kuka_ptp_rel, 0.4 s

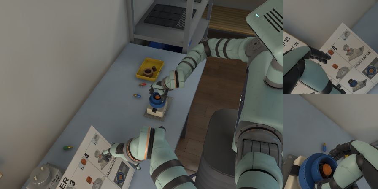R joints 52 43 -62 121 73 -132 148, 435 -144 103, 2 -1 -100, 90 -43 2, 49, tips 13 7 104, 20 68 105, 6 69 105. L joints -6 110 21 132 102 -70 74, 382 326 308, 0 0 -100, -100 0 0, 81, tips 13 10 103, 18 -89 104, 3 -90 105. Torso joints 315. Base. Camera 168 637 990, 28 -63 -73, -93 -37 -4

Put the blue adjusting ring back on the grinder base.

R: PTP_REL {A1 -0.28, A2 0.45, A3 0.25, A4 0.01, A5 0.51, A6 0.54, A7 -0.57}
R: GRIP(48.3)
R: SET_thumb({thumb_x -0.1, thumb_y -25.6, thumb_z 4.5})
R: SET_index({index_x 1.7, index_y 15.2, index_z 2.0})
R: SET_middle({middle_x 0.1, middle_y 13.6, middle_z 2.8})
L: PTP_REL {A1 0.02, A2 0.09, A3 0.02, A4 0.06, A5 0.01, A6 0.01, A7 0.11}
